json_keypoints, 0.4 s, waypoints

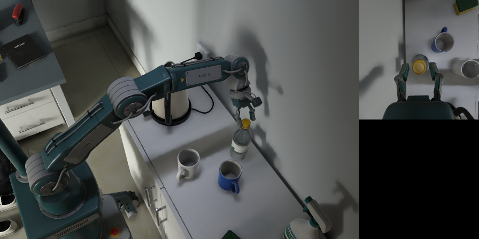R 675 -147 222, 0 -51 -86, -100 -1 0, 42. Base. Camera 139 -647 1171, 29 52 -80, 87 -49 0
{"arm": {"points": [674.8, -85.7, 325.4, 706.3, -146.8, 222.2, 644.6, -147.6, 222.4]}, "base": [0.0, 0.0, 0.000]}

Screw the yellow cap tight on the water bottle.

{"arm": {"points": [676.7, -108.2, 345.7, 706.7, -147.8, 232.2, 645.1, -148.3, 232.8]}, "base": [-0.1, -0.5, 0.000]}
